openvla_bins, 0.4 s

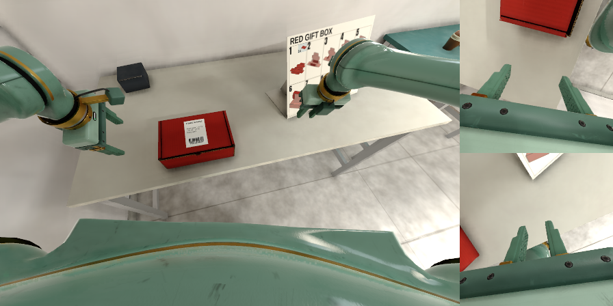R 252 -130 508, 0 22 97, 100 1 0, 30. L -299 -45 408, -4 23 97, 20 96 -22, 80. Base. Camera 536, 0 -48 -88

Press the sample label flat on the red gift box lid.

done
